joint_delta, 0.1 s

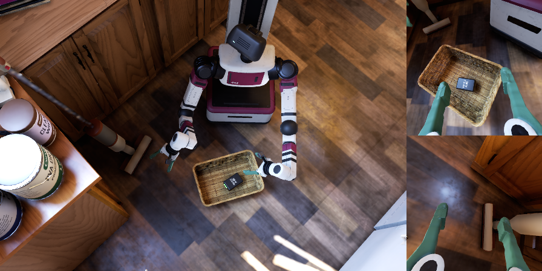R joints 28 22 98 -11 -103 26, 515 -427 248, 38 -52 -77, -54 -80 27, 100. L joints 66 14 31 -125 113 -109, 516 49 284, -36 -55 -75, -83 55 -1, 100. Torso joints 51. Camera 1020 -202 2190, -32 0 -95, -2 100 1

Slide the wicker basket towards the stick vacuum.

R526474474542488443500
